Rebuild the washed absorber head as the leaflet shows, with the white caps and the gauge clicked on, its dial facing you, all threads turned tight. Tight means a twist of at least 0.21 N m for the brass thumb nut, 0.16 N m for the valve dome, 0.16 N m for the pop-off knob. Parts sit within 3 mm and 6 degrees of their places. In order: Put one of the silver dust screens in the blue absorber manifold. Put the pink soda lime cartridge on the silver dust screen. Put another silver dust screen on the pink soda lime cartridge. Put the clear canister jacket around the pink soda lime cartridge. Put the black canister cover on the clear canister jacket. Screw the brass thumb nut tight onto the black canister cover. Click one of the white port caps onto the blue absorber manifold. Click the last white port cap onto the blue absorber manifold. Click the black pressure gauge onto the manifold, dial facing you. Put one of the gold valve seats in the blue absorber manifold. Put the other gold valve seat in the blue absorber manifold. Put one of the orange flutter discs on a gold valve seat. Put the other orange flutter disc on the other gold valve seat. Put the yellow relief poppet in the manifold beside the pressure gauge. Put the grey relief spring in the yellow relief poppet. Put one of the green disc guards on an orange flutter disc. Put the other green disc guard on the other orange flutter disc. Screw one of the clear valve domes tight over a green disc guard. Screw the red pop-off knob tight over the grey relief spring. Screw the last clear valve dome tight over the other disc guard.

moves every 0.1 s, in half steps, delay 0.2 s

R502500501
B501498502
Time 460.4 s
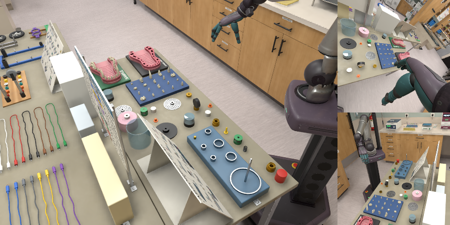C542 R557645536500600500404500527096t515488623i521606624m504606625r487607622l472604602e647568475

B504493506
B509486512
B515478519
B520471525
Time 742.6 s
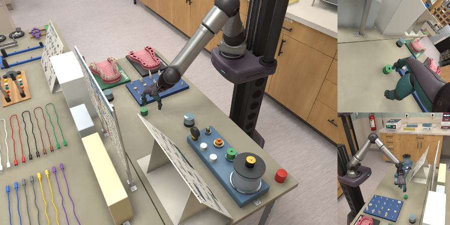C542 R462709498501600501417500556067t515506624i524588625m506589625r490540566l479539559e545596511

R469530518499510502500e470532488
R488518508e486518492
hold
hold
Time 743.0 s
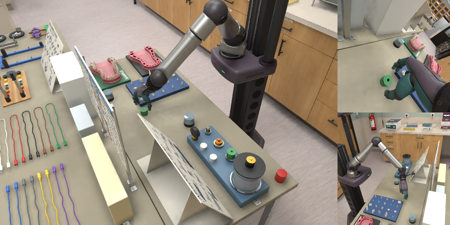C542 R454714502500600500422500562067t515506624i524588625m506589625r490540566l479539559e538602509

hold
R501512503t500506500i500495500m500495500
R501526503
R501538503t500506500i500495500m500495500
R501542503t500505500i500495500m500495500
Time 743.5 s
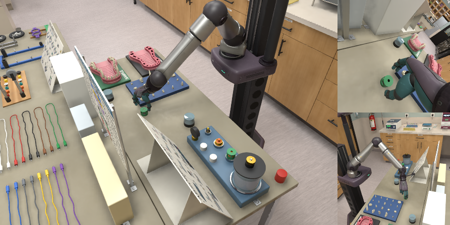C542 R454715502500600500422500562062t515509624i524585625m506586625r490540566l479539559e537603509

R501532503t500504500i500495500m500495500
R501520503t500504500i500495500m500495500
Rt500504500i500495500m500495500
Ri500495500m500496500
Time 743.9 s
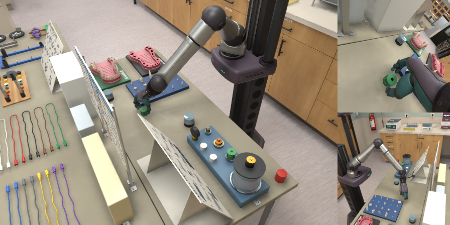C542 R454721502500600500422500562049t515515624i524579625m506579625r490540566l479539559e536607506

R501500503t500504500i500495500m500496500
Ri500495500m500496500
Rt499504500i500495500m500496500
Rt499504500i500495500m500496500
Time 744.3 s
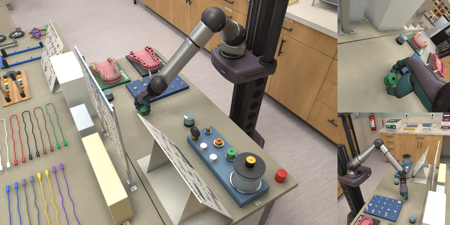C542 R453722502500600500422500562039t516519624i524572625m506574625r490540566l479539559e536607506

Rt500504500i500495500m500496500
Rt500499500i500495500m500496500
R502494501t500503500i500499500m500499500
R502490501t501508498i499499499m500499499r500500498l500500499
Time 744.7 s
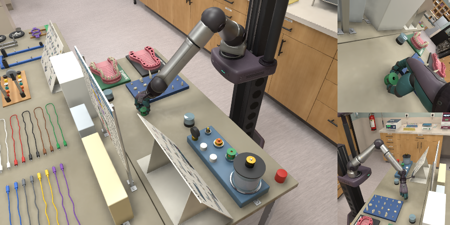C542 R454722502500600500422500562032t515522624i524567626m506570625r490540566l479539559e536607506

R502482501t501514498i499497499m500498499r500500497l500500497
R501476503t501512498i499495499m500496499r500500497
R501472503i500493498m500494498r500500497l501500497
R501472503t500504499i500494499m500495499r500500497
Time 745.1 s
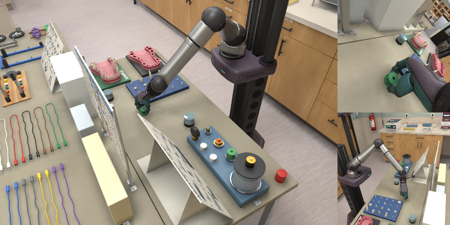C542 R454721502500600500422500562029t515524624i523567625m506570625r490540564l479539557e537606507

R501480503t500504499r500500497l501501498
Rt500505499r500500497l500500498
Ri499497499m500498499l500500498
Rr500501497l500501498
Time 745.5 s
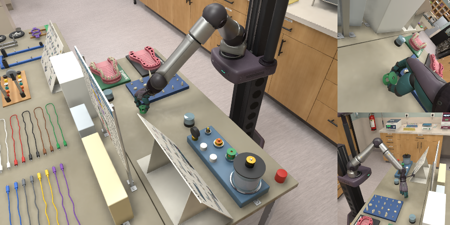C542 R454717502500600500422500562025t515526624i524564625m506567625r490540560l479540554e538604508

R501498503
hold
R501502503
R501508503m500498500r500501499l500501499
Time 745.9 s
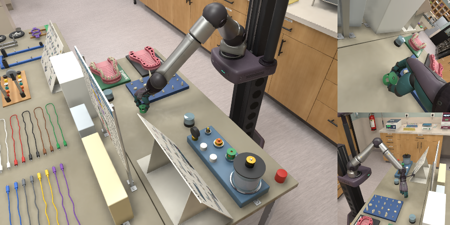C542 R454717502500600500422500562025t514526624i523564625m506567625r490541557l479541552e538604508

R501514503
R501518503
R501520503
R501520503
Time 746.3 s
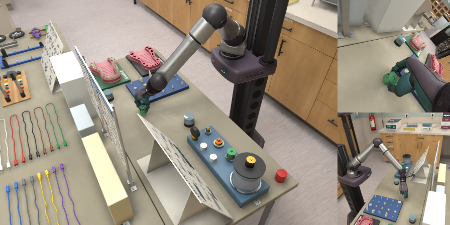C542 R454719502500600500422500562025t514526624i523564625m506567625r490542557l478542551e537605507

R501514503
hold
hold
R501500503
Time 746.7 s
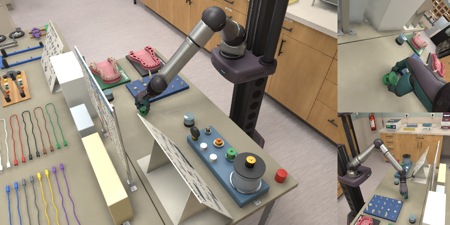C542 R454721502500600500422500562025t514526624i523564625m506567625r490542557l478542551e537607506

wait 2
Rt501503500i500498500m500499500
R501496503t500499500i500499500m500500501
Rt500498500i500502500m500502500
Rt500496500i500504500m500504500
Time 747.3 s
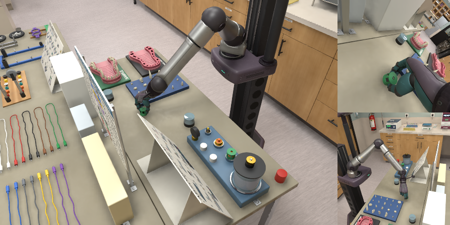C542 R454721502500600500422500562026t515525624i524565625m506568626r490542557l478542551e536607506

Rt500490500i500513500m500511499r500499502l500499501
Rt500487500i500517500m500513500r500500504l500500503
Ri500512500m500510500r500499503l500499504
Rr500499506
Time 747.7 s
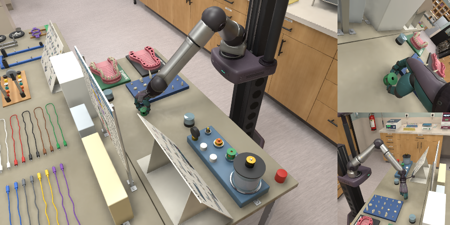C542 R454721502500600500422500562051t514513624i524580625m506580625r490541559l478541553e537607506

R502490501l501497504
R502482501t501500500r500500504l501498503
R501474503l501499503
R501470503r500500501
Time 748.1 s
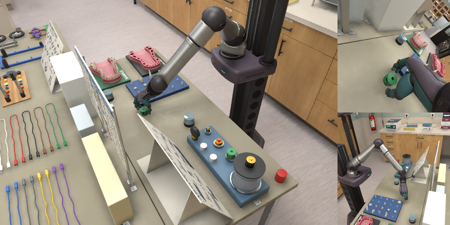C542 R454720502500600500422500562057t515511624i524582625m506583625r490540565l479539557e537606507

R501470503
R501470503l500500501
R501472503
R501476503
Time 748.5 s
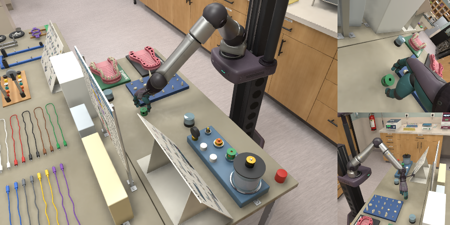C542 R454716502500600500422500562057t515511624i524582625m506583625r491540566l479539559e538603508

hold
hold
hold
hold
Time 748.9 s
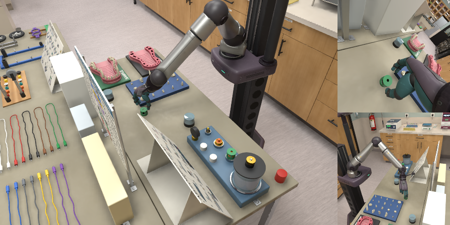C542 R454713502500600500422500562057t515511624i524582625m506583625r491540566l479539560e539601509

R498502495500498500500t500495500i500505500m500505500
R495508490
R495508490497498501500i500504500m500504500
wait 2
R499498502500500500500
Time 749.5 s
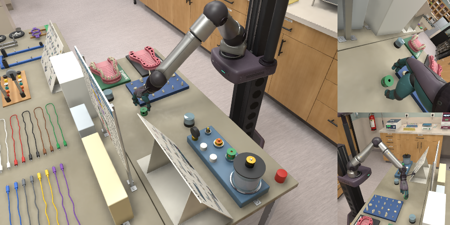C542 R453714500500600500421500562066t515506624i524587625m506587625r491540566l479539560e538603509

hold
hold
R501500503
R502496505
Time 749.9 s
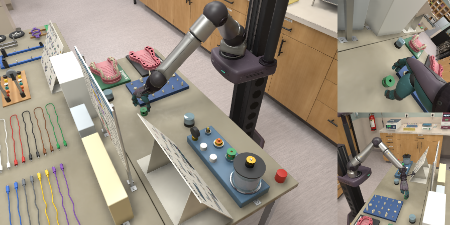C542 R453714500500600500421500562066t515506624i524587625m506588625r491540566l479539560e538603509

R504488512
R505488515
R504498512500502500500
R503506508
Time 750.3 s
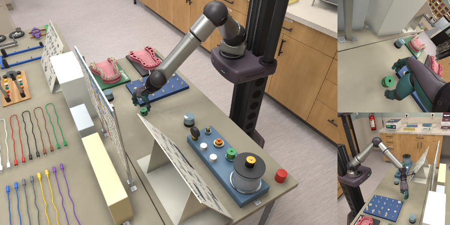C542 R453713501500600500421500562066t515506624i524587625m506588625r491540566l479539560e538602509

hold
R501504503
hold
hold
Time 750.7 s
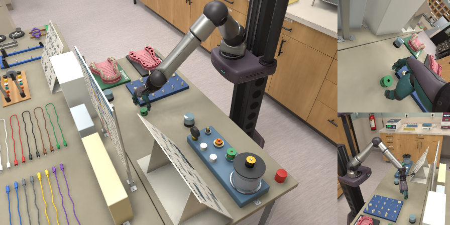C542 R453714502500600500422500562066t515506624i524587625m506588625r491540566l479539560e538602509

hold
R501512503t500507500i500495500m500495500
R503526503
R503538503t500506500i500495500m500495500
R501542503t500505500i500495500m500495500
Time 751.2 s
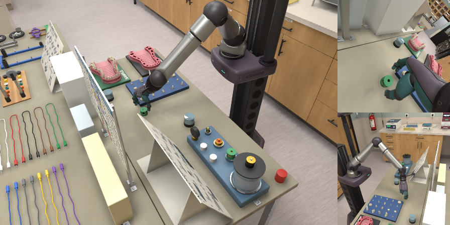C542 R453715502500600500422500562060t515510624i524585625m506585625r491540566l479539560e538603508

R501532503i500495500m500495500
R501522503t500504500i500495500m500495500
Rt500503500i500495500m500495500
Rt500504500i500495500m500495500
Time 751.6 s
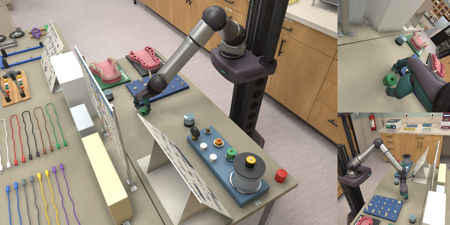C542 R453721502500600500422500562048t515516624i524578625m506579625r491540566l479539560e537607506

Ri500495500m500495500
Rt500504500i500495500m500495500
Ri500495500m500495500
Rt500504500i500495500m500495500
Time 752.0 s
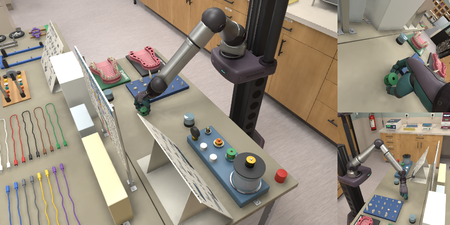C542 R453722502500600500422500562038t515520624i524572625m506572625r491540566l479539560e536607506

Rt500504500i500495500m500495500
Rt500499500i500495500m500495500
R501494503t500502500i500499500m500499500
R502488501t500508499i499498499m500498499r500500499l500501499
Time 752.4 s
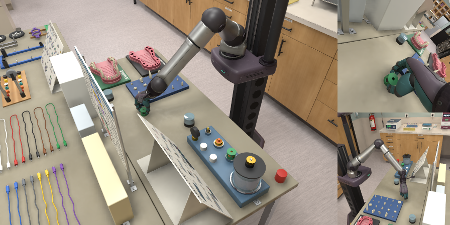C542 R453722502500600500422500562030t515522624i524566626m506566626r491540566l479539560e536607506

R501482503t501513498i499497499m500497498r500500497l500500497
R501476503i499495499m500495498l501500497
R501474503t501511497i500493498m500493497r500500497l501500497
R501472503t501511498r500500497
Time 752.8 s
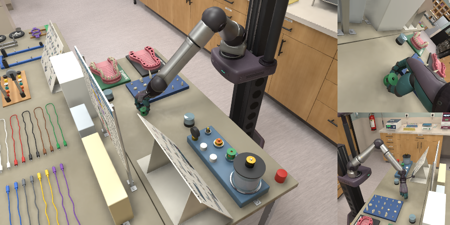C542 R453720502500600500422500562027t515525624i523567626m507567626r491540563l479539557e537606506

R501480503l500500498
R501488503m499493498r499500497l500500498
hold
Rr500501497l500501498
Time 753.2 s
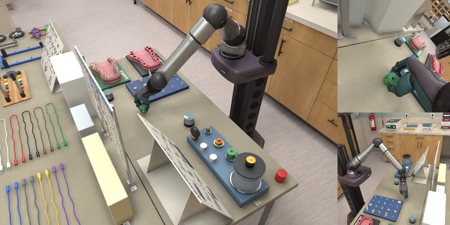C542 R453717502500600500422500562026t515525624i524565625m507566625r490540560l479539554e538604508

hold
hold
R508478501500494500500r499501499l500501499e506482513
R520458497500488500500e522464521
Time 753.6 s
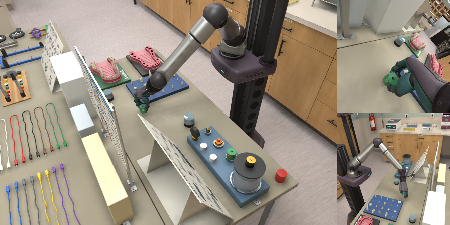C542 R453717502500600500422500562026t515525624i524565625m506566625r490541557l479540552e538604508

R549440491499480502500e547444527
R581438485501474503500r500502499l500501499e573436527
R611450479501470503500
R630466476501466503500
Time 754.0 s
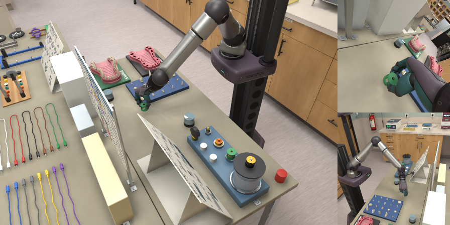C542 R458711501500600500418500557026t515525624i524565625m506566625r490541557l478541552e544596511

R637478474502464501500
R641484474502462501500
R641486474502460501500
R642486472502460501500
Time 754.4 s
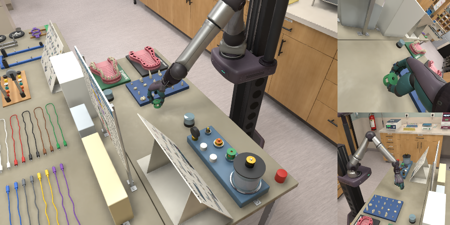C542 R478705497498600501408498540026t515525624i524565625m506566625r490543556l478542551e561587515

R638486462502460501500
R633486451502460501500
R623486432501458503500
R612486417501458503500
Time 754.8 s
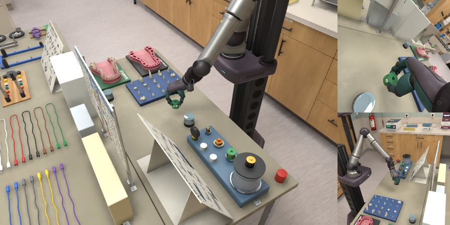C542 R500703491497600501402497519026t515525624i524565625m506566625r490543556l478542551e576582521

R597486401502458501500
R585486387502460501500
R577486380502460501500
R574486377504460501500
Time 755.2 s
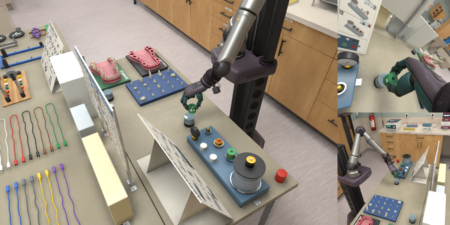C542 R518701478495600502400495495026t515525624i524565625m506566625r490543556l478542551e584581524

R572486376504460501500
R570488377502462501500
R568492383502466501500
R562498391502470501500e498526463
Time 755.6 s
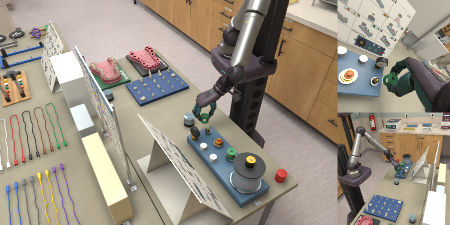C542 R531698455494600503404495471026t515525624i524565625m506566625r490543556l478542551e585584520

R548512416502476501500
R533524442500484500500
R515522472498490499500
R509514488
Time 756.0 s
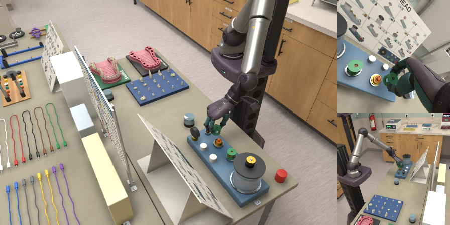C542 R539699441493600503409495458026t515525624i524565625m506566625r490543556l478542551e585588514

R503504499
Rt502512498
hold
hold
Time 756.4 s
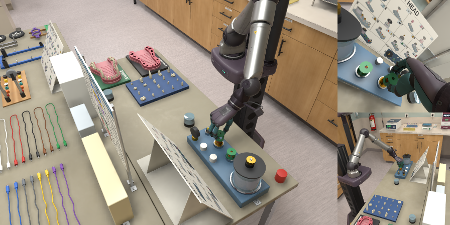C542 R541701438493600502411495455026t515525624i524565625m506566625r490543556l478542551e586589513

R499500502
R499502502t501511497i499494499m500493498
R499504502t501508498i498493499m500497500
R499508502t501506498i499495499m500499500
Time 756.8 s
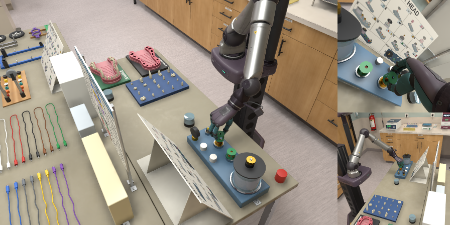C542 R541702438493600502411495455021t516527624i524565625m506562624r490543556l478542551e586589513

R499510502i499495499
R501514503
R501512503t500507499
R501512503
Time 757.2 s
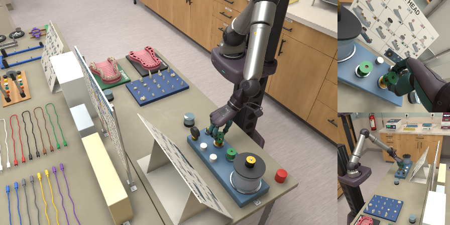C542 R541703438493600502411495455022t516527624i524565625m506562625r490543556l478542551e586590512

R499510504
R499512504
R499512502
R501510503
